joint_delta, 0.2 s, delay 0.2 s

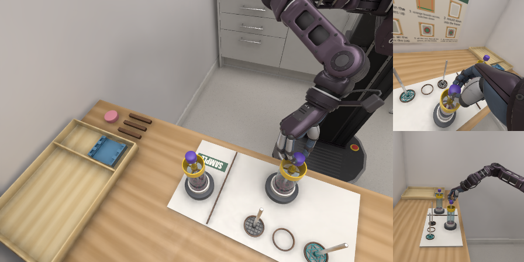R joints 116 44 -117 97 -116 68 -62, 614 -211 220, 32 27 -91, 64 -77 0, 17, tips 13 26 104, 21 55 105, 7 56 105, -9 35 48, -18 35 44. Torso joints 668. Base. Camera 896 -268 677, -46 -34 -82, -43 89 -12

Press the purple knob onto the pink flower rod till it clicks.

R480500495501482489514485t509547463i495468483m497473485r500501499l500500499 B500500500
